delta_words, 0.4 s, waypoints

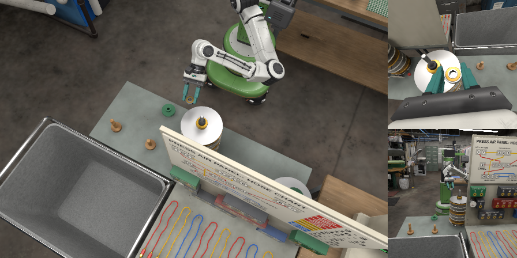R -34 1153 603, -24 61 -75, -95 0 30, 40. Base. Camera 1548, -1 93 37, 100 1 0

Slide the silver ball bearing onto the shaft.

R right 63 up 24 near 44 ccw 5 close 39 B500500500
